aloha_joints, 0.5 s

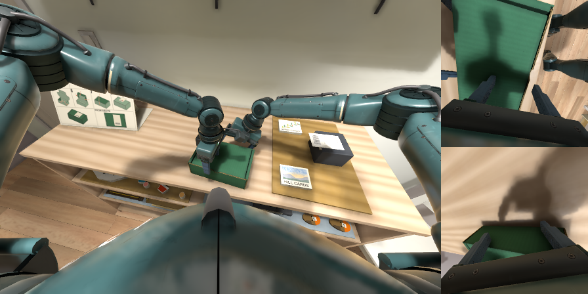R joints 87 29 -109 83 107 -50 63, 510 -59 46, 1 40 -91, -30 -87 -39, 105. L joints 107 12 -123 100 104 -60 -31, 407 27 84, -2 2 -100, -94 34 2, 77. Torso joints 440. Base. Head -1 49. Camera 105 0 514, 65 -1 -76, -1 -100 0
[1.863, 0.202, -2.150, 1.745, 1.819, -1.049, -0.533, 0.70, 1.516, 0.498, -1.909, 1.445, 1.864, -0.873, 1.105, 0.95, 0.440, 0.000, 0.000, 0.000, -0.009, 0.864]

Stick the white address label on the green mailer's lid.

[1.884, 0.385, -2.105, 1.747, 1.913, -1.040, -0.741, 0.23, 1.649, 0.545, -1.885, 1.497, 1.893, -0.984, 1.151, 0.59, 0.439, 0.000, 0.000, 0.000, -0.009, 0.864]
